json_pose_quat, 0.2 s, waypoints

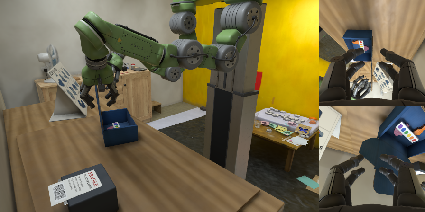R 559 -156 220, 62 11 -78, -40 89 -20, 37, tips 18 -26 147, 18 27 146, -18 26 146, -18 -26 146. L 627 114 223, -6 -45 -89, 99 -13 0, 38, tips 18 27 146, 18 -27 147, -18 -26 146, -18 27 146. Base. Camera 754 807 442, -43 -84 -34, -89 46 -2
{"right": {"position": [0.559, -0.156, 0.220], "rotation": [0.332, -0.230, 0.914, -0.024], "gripper": 0.037, "thumb": [0.018, -0.026, 0.147], "index": [0.018, 0.027, 0.146], "middle": [-0.018, 0.026, 0.146], "ring": [-0.018, -0.026, 0.146]}, "left": {"position": [0.627, 0.114, 0.223], "rotation": [0.154, 0.733, 0.640, -0.174], "gripper": 0.038, "thumb": [0.018, 0.027, 0.146], "index": [0.018, -0.027, 0.147], "middle": [-0.018, -0.026, 0.146], "ring": [-0.018, 0.027, 0.146]}, "base": [0.000, 0.000, 0.000]}

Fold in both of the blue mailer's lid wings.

{"right": {"position": [0.568, -0.168, 0.225], "rotation": [0.278, -0.372, 0.885, 0.023], "thumb": [0.018, -0.026, 0.146]}, "left": {"rotation": [0.154, 0.732, 0.640, -0.173], "thumb": [0.018, 0.027, 0.147], "index": [0.018, -0.027, 0.146]}}
